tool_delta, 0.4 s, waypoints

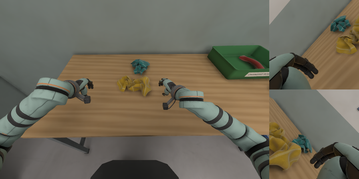R 149 423 349, -9 92 39, -22 -40 89, 39, tips 12 14 104, 18 65 105, 4 65 105. L -216 384 300, 0 99 16, 0 16 -99, 40, tips 13 -13 104, 18 -66 105, 4 -66 105. Base. Head 0 42. Camera 542, 0 77 63, 100 0 0

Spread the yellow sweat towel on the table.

R519517539491500500501t500500500i500500500m500500500 L577431545501491452501t500500500i500499500m500500500 B500500500 E500500
